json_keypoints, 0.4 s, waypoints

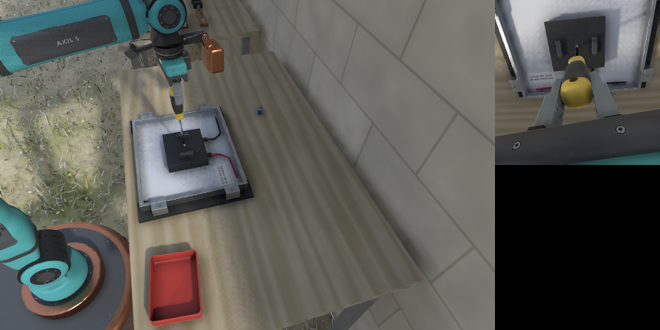R 565 -66 219, 0 1 -100, 21 98 1, 31. Camera 293 -721 734, 41 52 -75, 80 -60 3
{"arm": {"points": [564.7, -66.8, 339.2, 559.2, -90.9, 219.0, 569.8, -40.9, 219.4]}}

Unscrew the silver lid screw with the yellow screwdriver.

{"arm": {"points": [563.9, -67.6, 339.1, 543.6, -74.6, 219.1, 583.9, -60.1, 219.1]}}
